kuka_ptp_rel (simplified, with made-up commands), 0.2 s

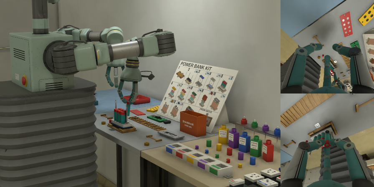R joints 98 20 -99 110 -108 97 26, 403 -30 133, -11 2 -99, -83 -55 8, 14, tips 0 -15 146, 13 7 146, -13 7 146. L joints 96 47 -91 107 -120 110 26, 480 231 160, 0 -3 -100, 100 1 0, 34, tips 0 25 147, 22 -12 147, -22 -12 146. Torso joints 338. Base. Camera -588 -1786 577, 50 84 -20, 86 -51 -1

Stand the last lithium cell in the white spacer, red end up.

R: PTP_REL {A1 -1.36, A2 -0.64, A3 -0.95, A4 0.03, A5 -1.38, A6 -1.03, A7 0.84}
R: GRIP(0.4)
L: PTP_REL {A1 0.01, A2 0.23, A3 0.04, A4 0.06, A5 -0.01, A6 0.03, A7 -0.17}
L: GRIP(34.2)
